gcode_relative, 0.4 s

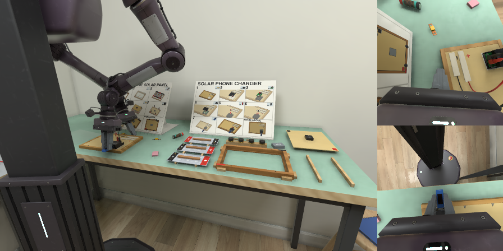R 174 -43 34, -25 9 -96, 33 94 0, 17. L 373 -101 17, -30 -43 -85, -82 57 1, 0. Base. Camera -569 -408 356, 95 1 -31, 0 -100 -4

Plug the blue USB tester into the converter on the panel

T1 G91 G1 X7.0 Y-2.5 Z-0.4 A0.0 B0.0 C0.0 S0.0
